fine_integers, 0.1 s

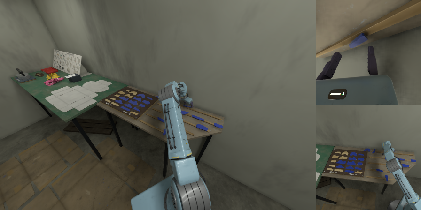R 607 -428 37, 2 -45 -89, 98 18 -7, 70. Head -26 38. Camera 17 147 620, 71 -35 -62, -44 -90 0
60684,-42815,3688,17696,21530,-5023,6961,-4555,6634

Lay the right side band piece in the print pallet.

60723,-42834,2538,17693,21526,-5017,6961,-4551,6635
